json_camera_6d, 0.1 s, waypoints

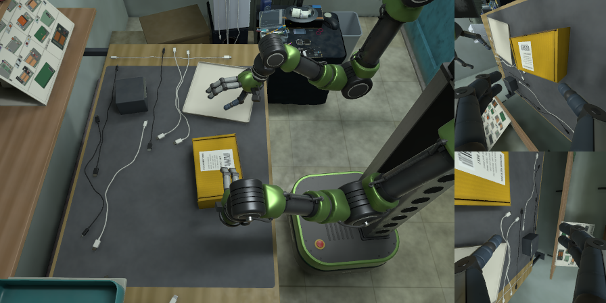R -24 -169 1124, -84 46 30, -45 -29 -84, 93, tips 0 -56 145, 12 54 147, -12 54 147. L -9 107 964, -18 -28 94, -15 96 25, 92, tips 0 55 146, 12 -54 147, -12 -54 147. Base. Camera 1890, -1 -51 -86
{"right": {"position": [-0.024, -0.169, 1.124], "rotation": [0.298, 0.841, -0.452, -0.455, -0.291, -0.842], "gripper": 0.093, "thumb": [0.000, -0.056, 0.145], "index": [0.012, 0.054, 0.147], "middle": [-0.012, 0.054, 0.147]}, "left": {"position": [-0.009, 0.107, 0.964], "rotation": [0.971, 0.098, 0.217, -0.153, 0.955, 0.254], "gripper": 0.092, "thumb": [0.000, 0.055, 0.146], "index": [0.012, -0.054, 0.147], "middle": [-0.012, -0.054, 0.147]}, "base": [0.000, 0.000, 0.000]}

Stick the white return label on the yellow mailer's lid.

{"right": {"position": [-0.024, -0.170, 1.124], "rotation": [0.294, 0.844, -0.448, -0.450, -0.292, -0.844], "gripper": 0.093, "thumb": [0.000, -0.057, 0.145], "index": [0.012, 0.054, 0.147], "middle": [-0.012, 0.053, 0.147]}, "left": {"position": [0.000, 0.123, 0.950], "rotation": [0.968, 0.107, 0.228, -0.164, 0.954, 0.249], "gripper": 0.092, "thumb": [0.000, 0.055, 0.146], "index": [0.012, -0.054, 0.147], "middle": [-0.012, -0.055, 0.147]}, "base": [0.000, 0.000, 0.000]}
